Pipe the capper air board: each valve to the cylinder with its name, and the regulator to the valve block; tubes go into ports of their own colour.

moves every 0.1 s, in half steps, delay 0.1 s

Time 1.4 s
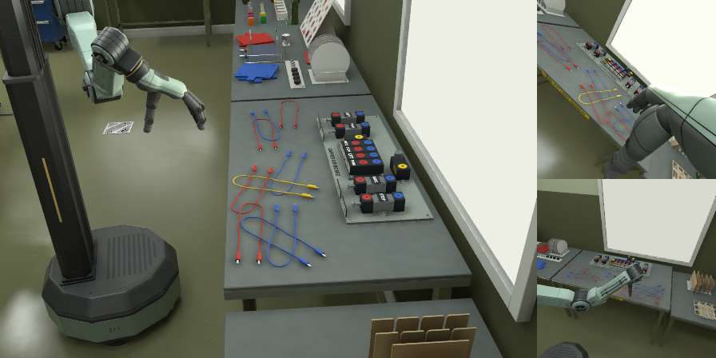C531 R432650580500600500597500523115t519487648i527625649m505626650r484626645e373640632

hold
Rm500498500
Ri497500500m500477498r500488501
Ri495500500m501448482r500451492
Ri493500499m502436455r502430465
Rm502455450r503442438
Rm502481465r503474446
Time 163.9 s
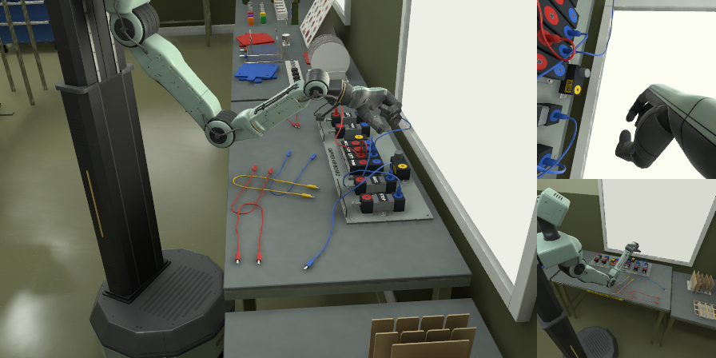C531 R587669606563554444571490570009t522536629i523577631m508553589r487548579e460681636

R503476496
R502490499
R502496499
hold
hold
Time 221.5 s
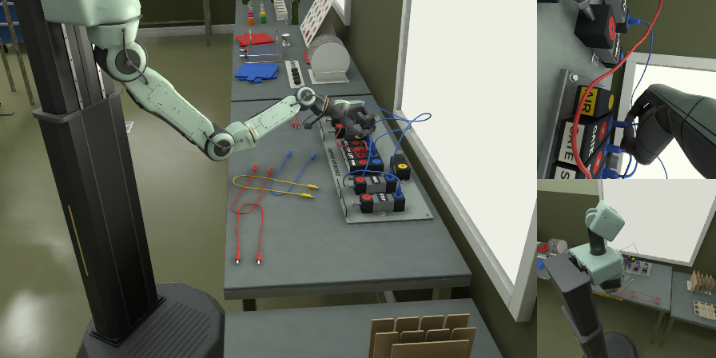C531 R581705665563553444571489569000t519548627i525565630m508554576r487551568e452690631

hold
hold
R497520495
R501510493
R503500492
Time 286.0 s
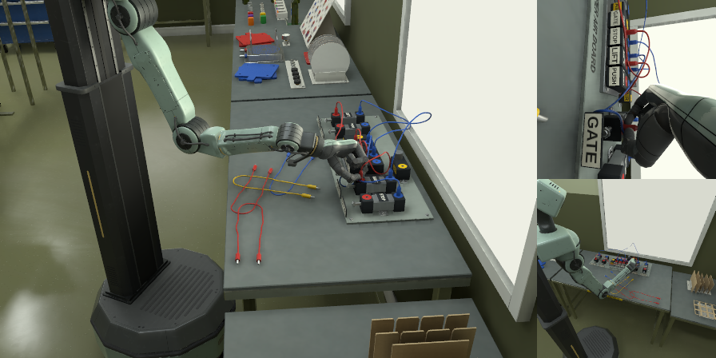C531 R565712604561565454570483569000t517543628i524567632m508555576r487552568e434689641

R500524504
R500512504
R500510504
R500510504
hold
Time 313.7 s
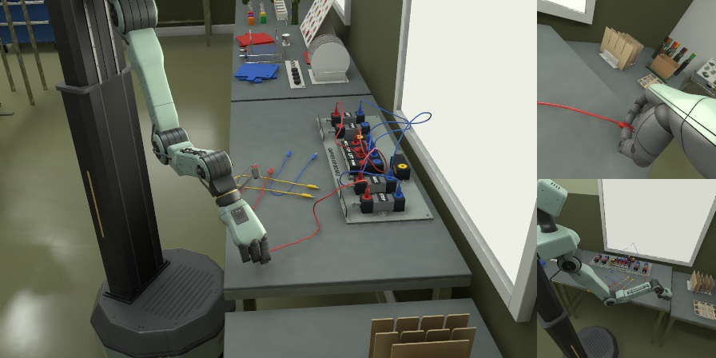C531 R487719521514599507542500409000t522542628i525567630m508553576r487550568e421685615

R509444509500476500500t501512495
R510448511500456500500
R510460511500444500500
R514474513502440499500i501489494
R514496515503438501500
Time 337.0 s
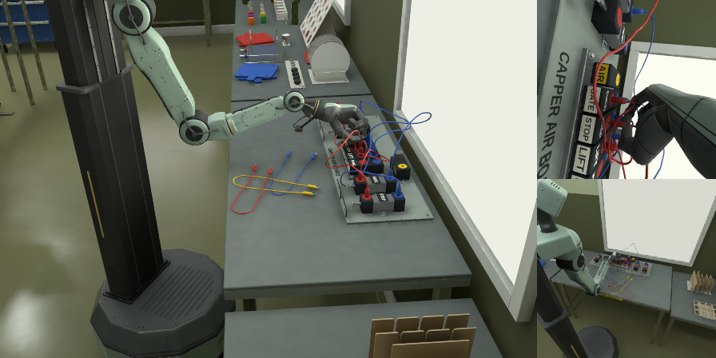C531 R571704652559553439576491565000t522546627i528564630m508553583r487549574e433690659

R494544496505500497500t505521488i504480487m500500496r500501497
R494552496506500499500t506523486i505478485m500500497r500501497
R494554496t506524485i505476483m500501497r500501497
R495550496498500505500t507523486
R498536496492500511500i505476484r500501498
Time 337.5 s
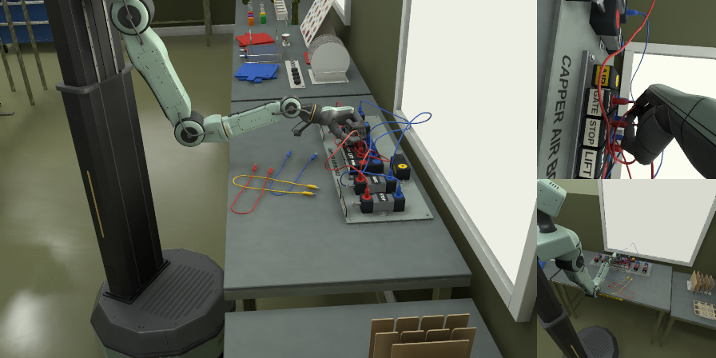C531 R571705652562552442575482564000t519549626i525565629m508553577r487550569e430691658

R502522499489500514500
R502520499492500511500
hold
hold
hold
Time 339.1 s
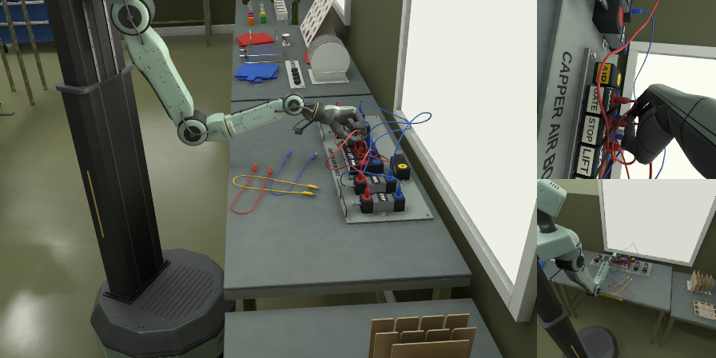C531 R572705652560553440575489565000t519550625i525564628m508554576r487551567e432690659

R499534489
R498540492
R497546495
hold
hold
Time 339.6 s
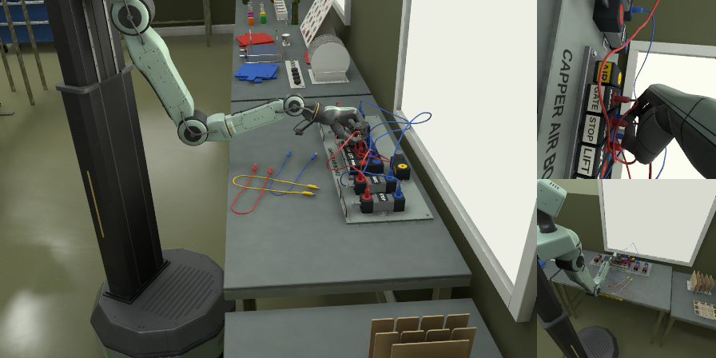C531 R572706651560553440575489565000t519551624i525564628m508554576r487551567e432690658

R495538496
hold
hold
R495526496
R496516497
R496514497
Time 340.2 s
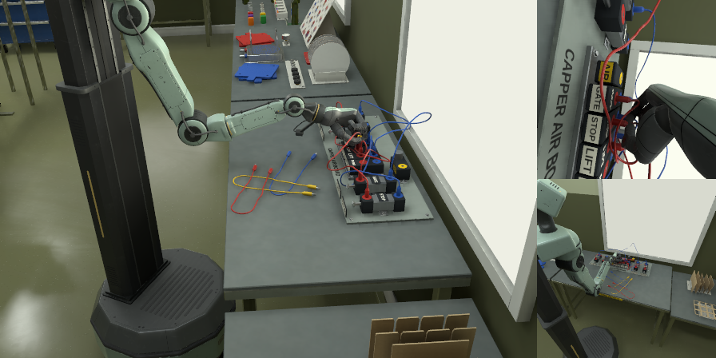C531 R572706651559553440575489565000t519551624i525564628m508554576r487551567e432690658

hold
hold
Rt507520488r500501500
R496512497
R496504497
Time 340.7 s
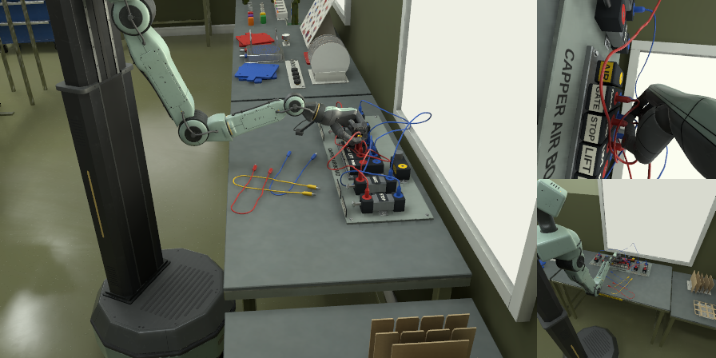C531 R572706651559553439576490565000t519551624i526564628m508554576r487552567e432690659

R496498497t507519488i505478485
R496496497t506511494i503486491m500499503r500499503
Rt504496501i500502499m500498509r500498506
Rt503486504i498512502m500500508r500497511
Rt503485505i498514502m500500506r500497508
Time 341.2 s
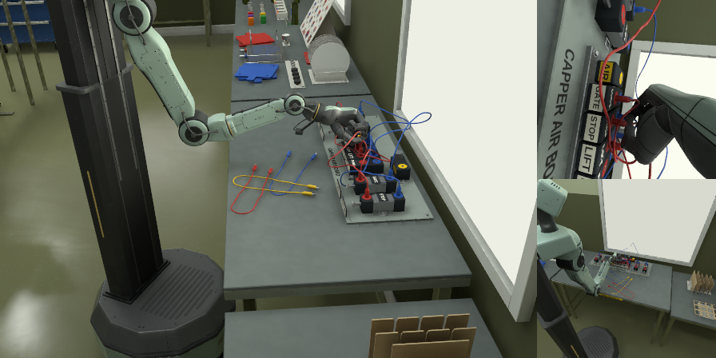C531 R572706651559553439576491565000t521548626i525566629m508552582r487550572e432690659

Rt501488503i498511502m500500503r500499506
Rt500496500i499504500m500500503
Ri500499500m500500504
R497496504t500500499i500500499m500500504
R484480513t500499500i500501500m499500504
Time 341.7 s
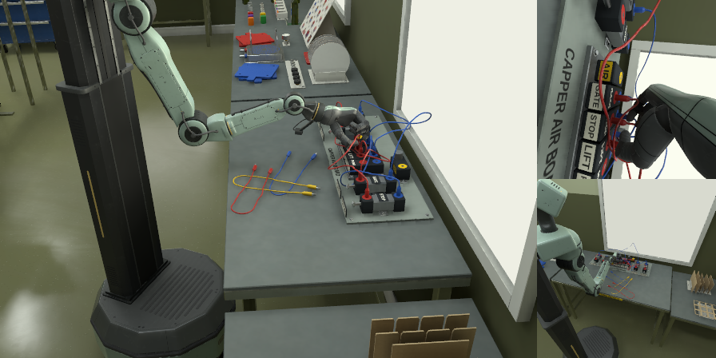C531 R571705651559553439576491565010t522535628i523577630m508552589r487548580e432690659

R472460519503502501500i500501500m499501502
R460432505510504506500m500501500
R449418483520506512500m500500499
R430430468530508519500
R413452466535510520500
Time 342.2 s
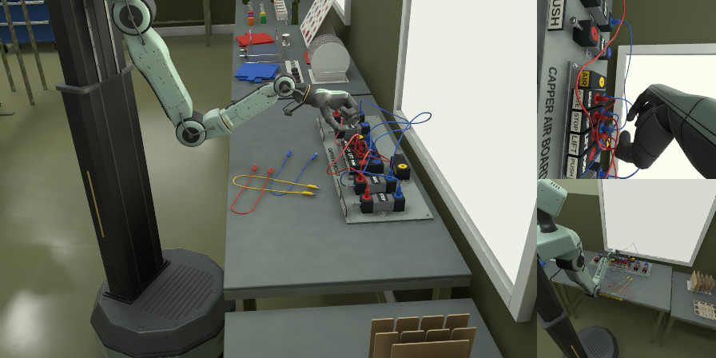C531 R560690651554563444578488561012t522534629i523578630m508553590r487548580e430691658

R400478472539512523500
R397498478540514527500
R396512481543514527500
R398522480543514527500
R398528480544514529500
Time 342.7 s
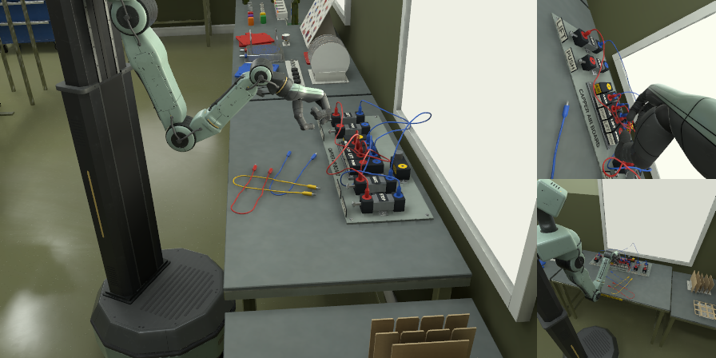C531 R529689645530591472588486546012t522534629i523578630m508552590r487548580e421694653

R399534482544514529500
R401540481544514529500
R401544481543514527500
R401546481542512526500
R403548482540512525500
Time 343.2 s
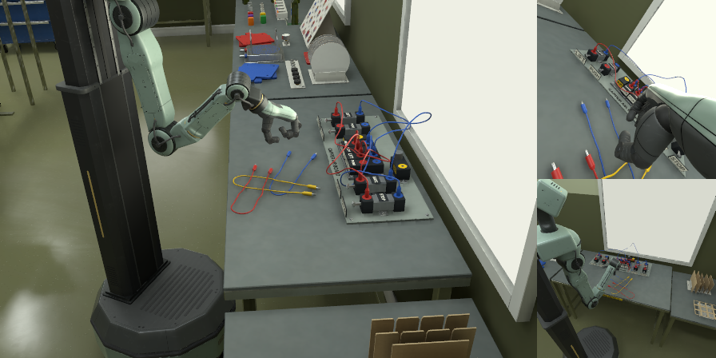C531 R503699643507600506595491531012t522534629i523578630m508552590r487548580e410695652

R405554481534510523500
R416558485528508519500
R447558493518506513500
R479554499509502509500
R498540501
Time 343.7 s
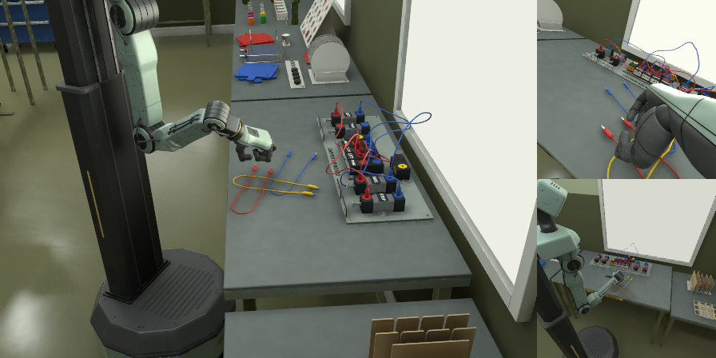C531 R483714640494595531597499523012t522534629i523578630m508552590r487548580e396696658

R505524502
R504510503
hold
hold
R499504503
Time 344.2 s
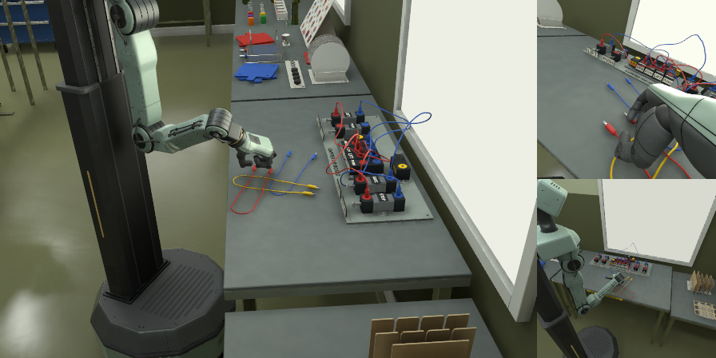C531 R483718641492595531597500523012t522534629i523578630m508552590r487548580e395696659

R494522523504500500500
R488540542509500500500
R490544534507500501500
R497536515
R500520504500500500500
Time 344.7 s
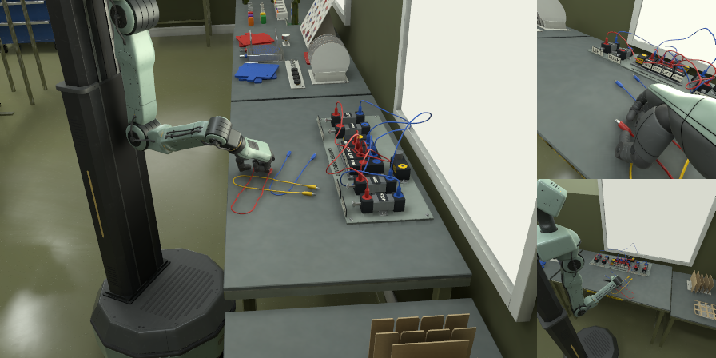C531 R481726648491593536597500523012t522534629i523578630m508552590r487548580e390696663

R500506500
hold
Rt499501501i500499501
Rt499504501i500496501
Ri500495500
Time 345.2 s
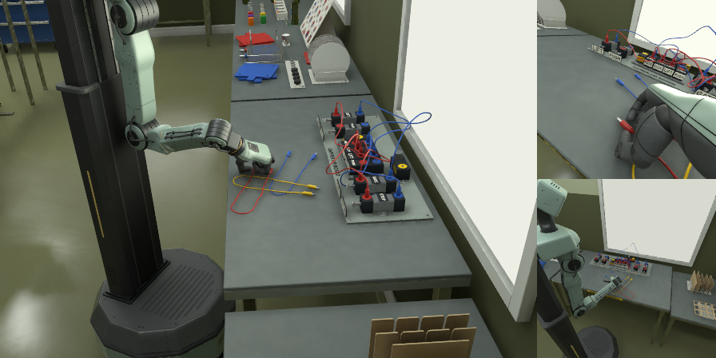C531 R481727648492593535597500523011t523535628i524577630m508552590r487548580e389695663

Rt499504500i500495500
Ri501495500
Ri500495500
Rt500502500i501495500
Rt500498501i500499500
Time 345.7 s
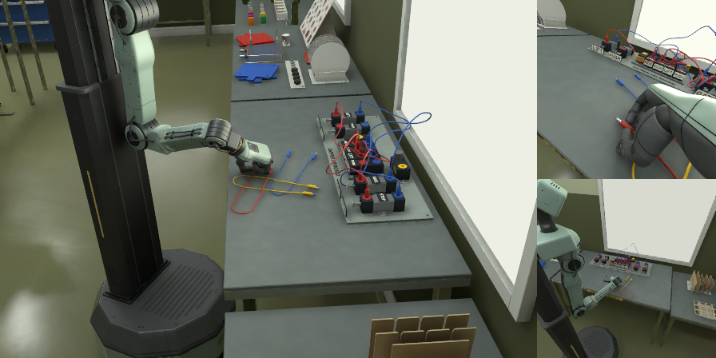C531 R481727648492593535597500523003t523539628i524570631m508552590r487548580e389696663

Rt500500499i500499499m500500499r500500499
Rt500502499i500497498m500500496r500500496
Rt500504499i501496498
R499496498m500500496r500500496
R501486497t500505499i501496499m500500496r500500497
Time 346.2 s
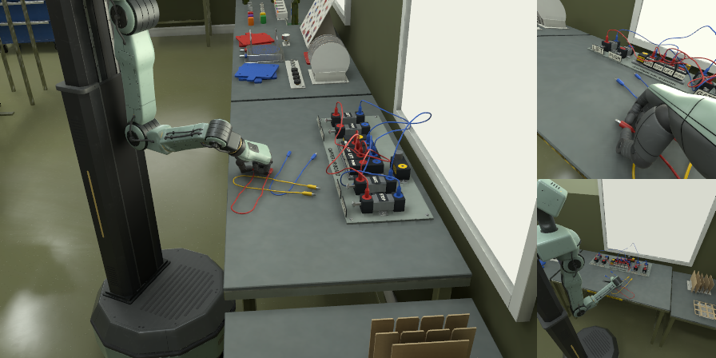C531 R481727648492593535597500523001t523540627i525568630m508552586r487548576e389696663

R504476491r500500497
R504472482t501502500i500498500m500500496r500500497
R506472477t501501500m500500496r500501497
R506474477m500501497
R503484485t500503499i500497499m500501500r500501499
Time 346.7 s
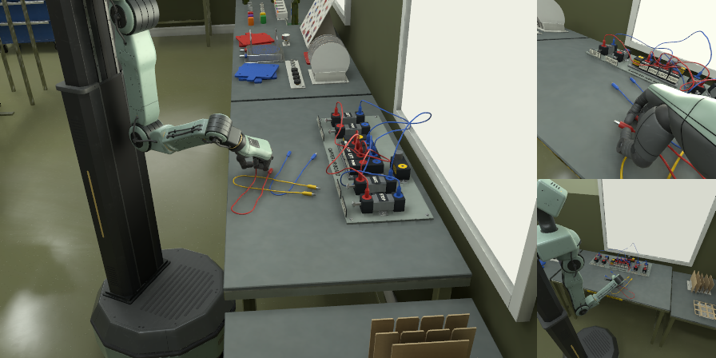C531 R482721644492593535597500523000t523541628i525568631m508553580r487549571e392696661

Rr500501500
hold
hold
R519482497t501503499i501496498r500500501
R542462494497500499500t501506498i501494497
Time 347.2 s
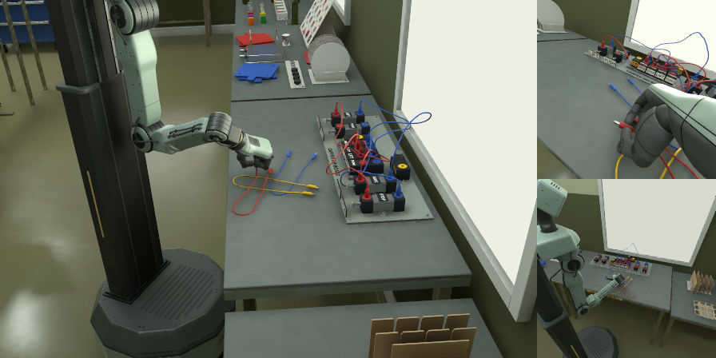C531 R483719643492593536597500523000t522541628i525567631m508553580r487550571e394696660

R563442492491496496500t501507497i501493496m500500498r500501498
R579430491484494490500i501493497m500500497
R585428490475492486500t501507497r500501497
R588432491470490481500t502508497i502493496m500500498
R590440492467488479500t502510496i502491495
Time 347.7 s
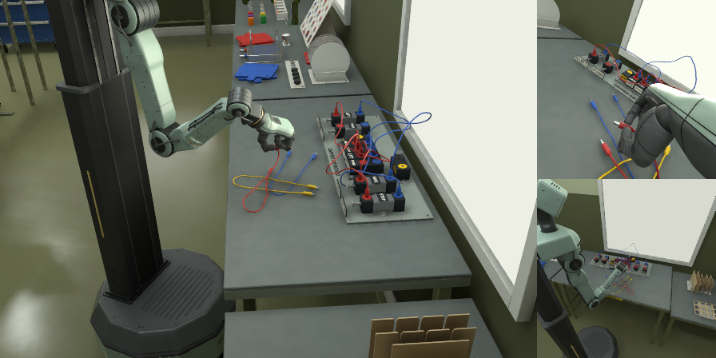C531 R506700639499598517595495530000t522542628i525566631m508553577r487551568e415694648

R592446491464488478500t502511495i502490494
R597456491463488476500t502513494i501488493m500501499r500500499
R601466491460486475500t502514493i502487492
R602474488459486476500t503515492i503486491
R604480488460486473500
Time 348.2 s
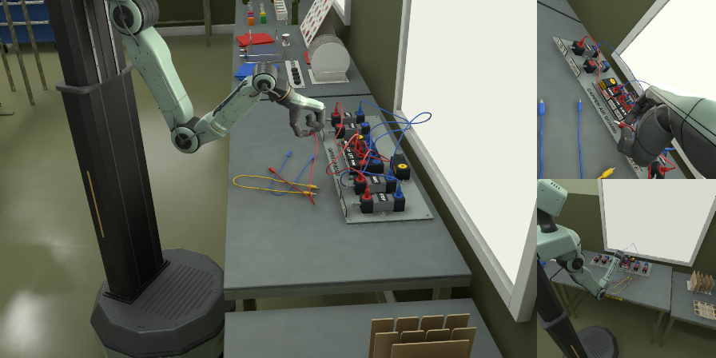C531 R534689635520596483589490545000t522542628i526566631m508554576r487551567e433689646

R605488489460486473500i502485491
R604494488460486475500
R605494487463488476500
R602500484466488477500
R578536485468488481500
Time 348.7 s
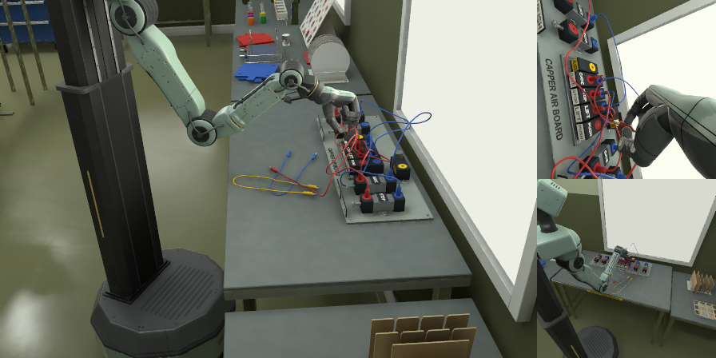C531 R561685631541581457581490558000t522542628i525566631m508554576r487551567e443686648

R550572488473490482500
R523580493481494485500
R504570498488496490500
R496550500
R496532500t503514494i502487493
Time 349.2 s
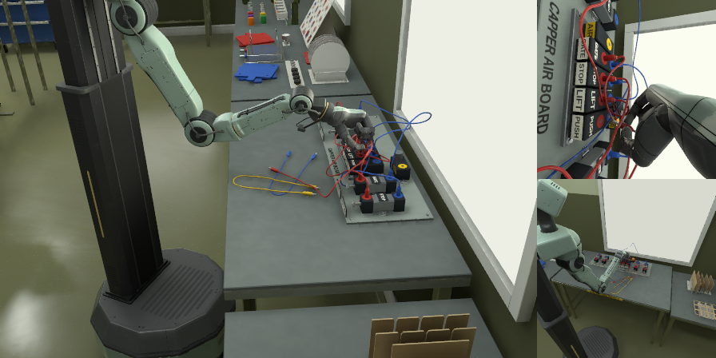C531 R572701629552566446576493565000t522542628i525566630m508554576r487551567e440687650

R499516498t501510496i502490495m500500499r500501499
Rt501507497i501492496
hold
Rr500500501
Rt501508497m500500501
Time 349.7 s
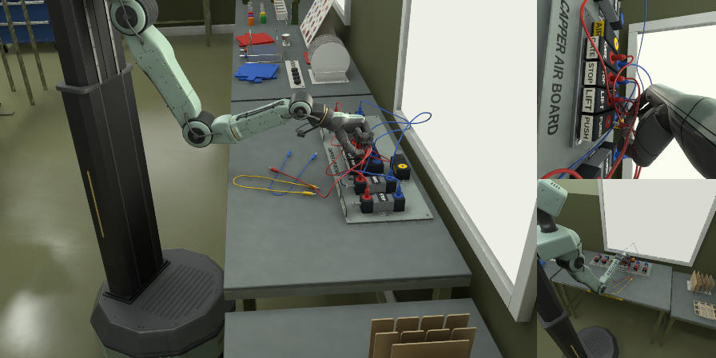C531 R572704628553566446576492565000t522542628i525566631m508554575r487552566e439688650

hold
R500502500
R501510502493500495500t501507497i501493496
R501518502488500490500
R501514502492500493500
